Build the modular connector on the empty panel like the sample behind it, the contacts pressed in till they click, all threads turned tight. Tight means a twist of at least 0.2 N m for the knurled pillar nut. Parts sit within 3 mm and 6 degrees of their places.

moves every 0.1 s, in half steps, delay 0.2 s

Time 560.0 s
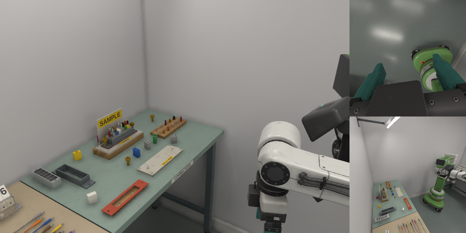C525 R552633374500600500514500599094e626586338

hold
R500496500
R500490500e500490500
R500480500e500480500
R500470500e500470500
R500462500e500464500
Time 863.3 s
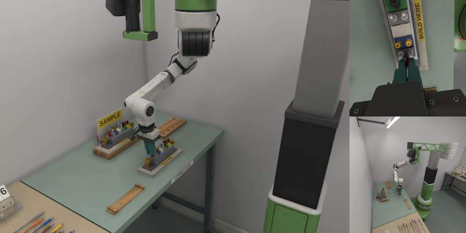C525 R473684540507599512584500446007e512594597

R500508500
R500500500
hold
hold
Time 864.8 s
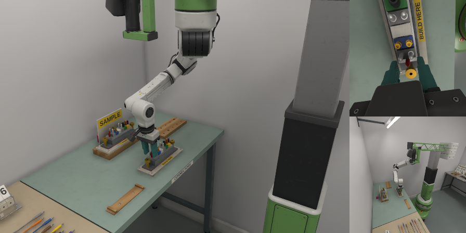C525 R473685540508599511584500446046e512594597

hold
hold
R500494500
R500480500
R503456502
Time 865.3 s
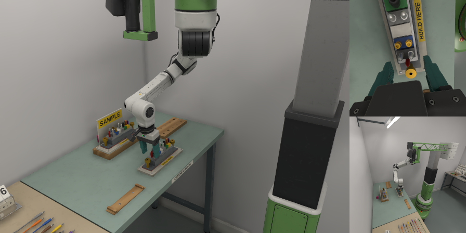C525 R473685540508599511584500446060e512594597

R508430509
R517416524e530442527
R532418541499500502500e562426532
R545430559495500503500e590406528
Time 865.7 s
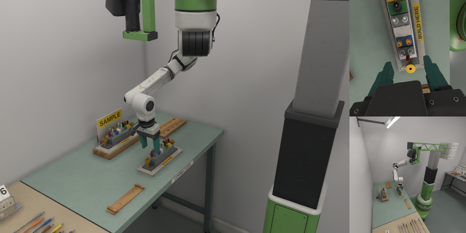C525 R474674542507599511584500446060e515585601

R556448571493500502500e612398520
R562464580493500502500e620398504
R565478582493500505500
R565484582493500505500
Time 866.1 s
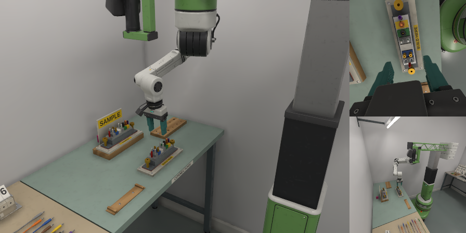C525 R484660555505600508584499446060e537564605

R563488584495500503500
R563490584495500503500
R562492580495500503500e583452457
R553492568495500503500e580480454
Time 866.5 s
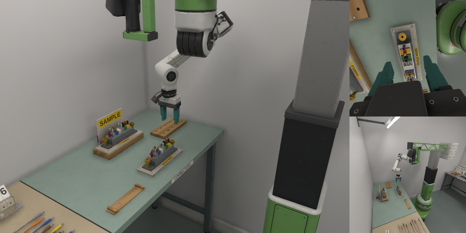C525 R498657573502600503584500446060e558545598

R537494547e552494467
R520498526e521490486
R507500511e505496497
hold
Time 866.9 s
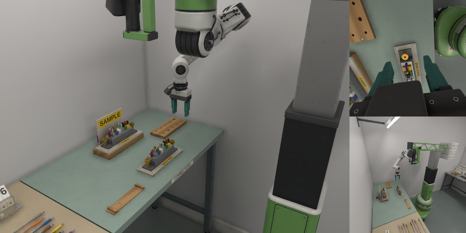C525 R508655586500600500584500446060e570541591

hold
hold
hold
hold
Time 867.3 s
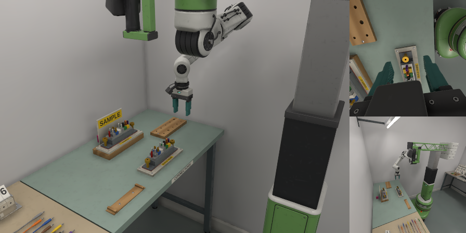C525 R509655587500600500584500446060e570542591

hold
hold
hold
hold
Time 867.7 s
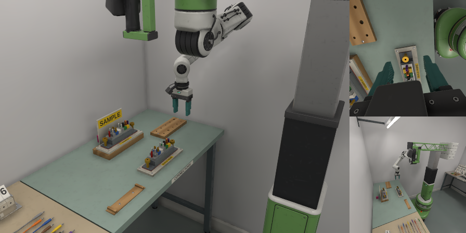C525 R508655587500600500584500446060e570542591

hold
hold
hold
hold
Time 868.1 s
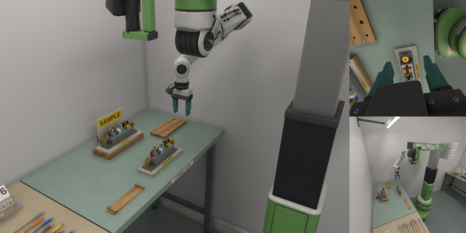C525 R508655587500600500584500446060e570542591

done
